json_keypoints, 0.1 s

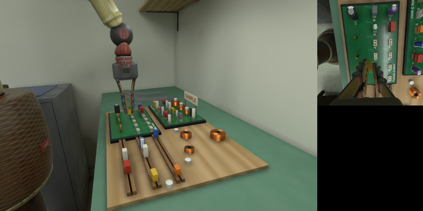R 505 77 102, 0 -1 -100, 99 10 0, 12. Camera 511 -603 325, 16 94 -31, 98 -18 -4
{"arm": {"points": [504.7, 78.5, 222.0, 488.8, 75.2, 102.1, 520.3, 78.5, 102.0]}}

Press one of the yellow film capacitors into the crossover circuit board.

{"arm": {"points": [514.5, 122.2, 218.1, 504.7, 121.0, 98.1, 524.6, 123.1, 98.1]}}
